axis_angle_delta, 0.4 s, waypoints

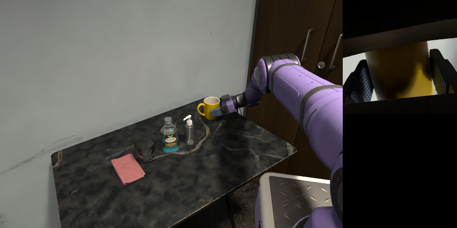R 519 -837 49, 94 10 -34, -11 99 0, 78. Camera 427 132 643, 26 -80 -54, -96 -26 -8

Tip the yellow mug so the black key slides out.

position: 0.0 0.0 2.2; rotation: -0.44 -0.59 0.67 0.5; gripper: 6.8
